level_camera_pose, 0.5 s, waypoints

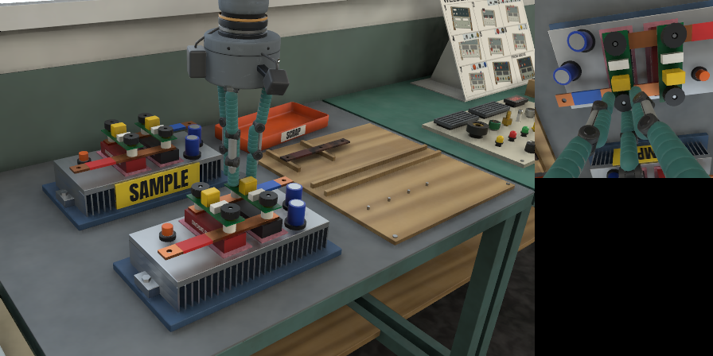R -22 367 745, 0 100 -1, -28 -1 -96, 24. Camera 494, 3 45 89, 100 -6 0
R495592436500600499472499404024

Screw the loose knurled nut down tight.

R495592436500600499466499406014
